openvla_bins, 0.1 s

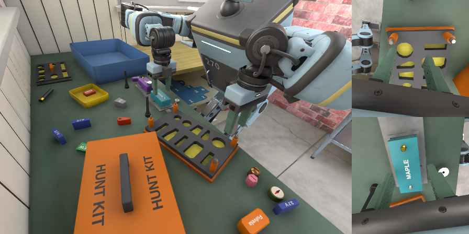R -61 -117 705, -7 78 62, 78 -35 52, 55. L 163 21 447, -6 78 62, -83 31 -47, 45. Base. Camera 419, 7 -78 -62

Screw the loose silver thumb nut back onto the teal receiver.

136 126 128 130 103 108 126 128 128 128 128 128 128 105 128 128 128
